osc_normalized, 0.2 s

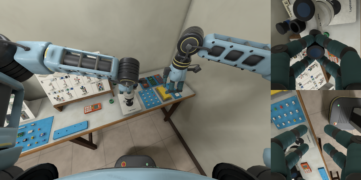R 424 -170 1122, 0 0 -100, -100 -6 0, 26, tips 19 -21 131, 19 21 131, -19 21 131, -19 -21 131. L 465 57 1088, 48 17 -86, -87 -1 -49, 0, tips 20 6 130, 19 -10 130, -19 -8 130, -19 7 131. Base. Head 0 50. Camera 131 -1 1459, 64 0 -77, 0 -100 0

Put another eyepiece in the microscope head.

[0.000, 0.000, 0.000, 0.000, 0.000, 0.000, 0.54, 0.000, 0.000, 0.000, 0.000, 0.000, 0.000, 0.000, 0.000, 0.000, 0.000, 0.000, 0.000, 0.015, 0.007, -0.029, 0.000, 0.000, 0.000, 1.00, 0.000, 0.000, 0.000, 0.000, 0.000, 0.000, 0.000, 0.000, 0.000, 0.000, 0.000, 0.000, 0.000, 0.000, 0.000, 0.000, 0.000]
